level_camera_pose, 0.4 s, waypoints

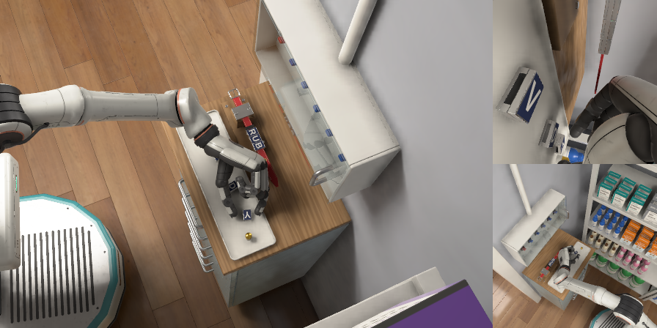R 51 1328 367, 8 50 -86, 100 -3 7, 22, tips 21 36 176, 22 97 178, 9 61 105, -14 58 94, -30 56 85. Base. Camera 1361, 4 94 34, 100 -4 0
R513832342508550414600497507022t500500500i500500500m500500500r500500500l500500500 B500500500

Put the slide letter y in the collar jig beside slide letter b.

R513835342508550414600497507021t499500500r500500499
